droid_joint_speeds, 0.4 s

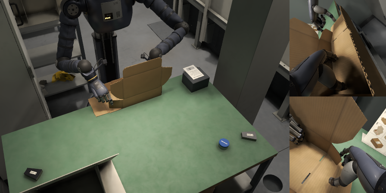R joints 14 24 -8 112 33 -80 17, 524 -206 53, 0 24 -97, 99 11 3, 47, tips 15 4 124, 15 89 124, 6 43 75, -10 40 66, -22 39 60. L joints 52 32 -72 100 53 -50 -16, 526 24 17, 28 5 -96, -26 97 -3, 80, tips 13 1 124, 20 -94 125, 4 -93 125, -13 -95 121, -27 -96 107. Torso joints 761. Base. Camera 1567 -478 1150, -63 30 -71, 43 90 0

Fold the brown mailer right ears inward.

[-0.15, -0.04, -0.44, 0.44, -0.73, -0.07, 0.10, 0.51, 0.000, 0.000, 0.000, 0.000, 0.000, 0.000, 0.000, 0.000, 0.000, 0.000, 0.000, 0.000, 0.000, 0.000, 0.000, 0.00, 0.01, 0.00, 0.00, 0.01, 0.00, -0.01, 0.20, 0.000, 0.004, 0.000, 0.002, -0.003, -0.002, 0.000, -0.003, 0.000, 0.000, 0.000, 0.000, 0.000, 0.000, 0.000, 0.000, 0.000, 0.000, 0.000]
